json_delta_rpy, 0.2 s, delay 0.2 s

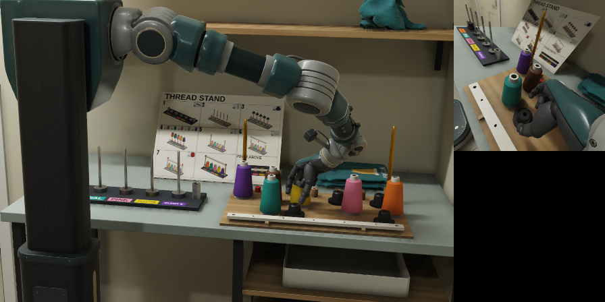R 404 -466 69, -18 34 -92, 87 49 1, 41, tips 15 8 125, 15 85 125, 6 44 74, -10 40 66, -21 39 60. Base. Camera -1160 -483 602, 96 13 -26, 14 -99 2

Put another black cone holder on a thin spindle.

{"arm": {"position": {"x": -1.0, "y": -2.0, "z": -11.8}, "grip": 0.36, "thumb": {"thumb_x": 0.0, "thumb_y": 3.6, "thumb_z": 0.0}, "index": {"index_x": -0.1, "index_y": -4.8, "index_z": 0.0}}}
